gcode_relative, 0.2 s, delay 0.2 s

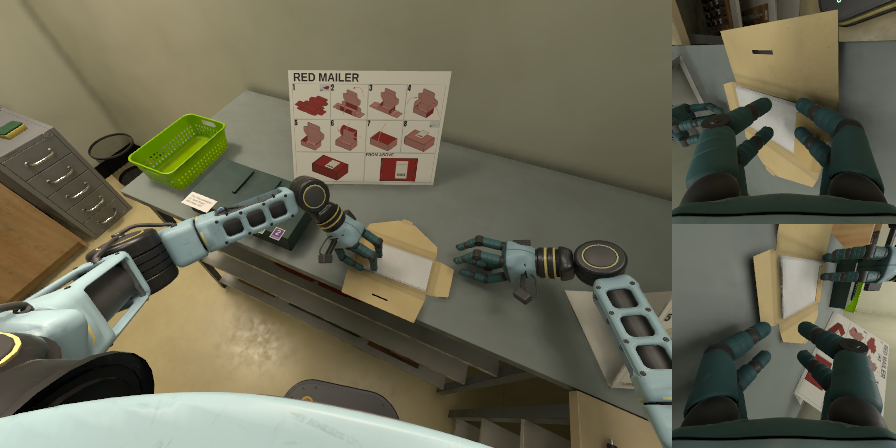R 461 -226 848, 19 81 -56, 13 54 83, 27, tips 19 -21 131, 19 22 131, -19 23 132, -19 -23 132. L 430 -10 833, -15 -63 -77, 19 74 -64, 24, tips 19 20 131, 19 -20 131, -19 -20 131, -19 20 131. Base. Head 10 54. Camera 123 11 1396, 57 11 -81, 18 -98 0

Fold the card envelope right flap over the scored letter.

T1 G91 G1 X1.1 Y3.8 Z-4.1 A-0.2 B0.0 C-0.4 S23.7
T1 M100 (thumb) 0.0 -6.0 2.1
T1 M100 (index) 0.0 7.8 2.9
T1 M100 (middle) 0.0 6.5 2.9
T1 M100 (ring) 0.0 -6.3 2.9
T2 G91 G1 X0.0 Y0.0 Z0.0 A0.0 B0.0 C0.0 S24.0
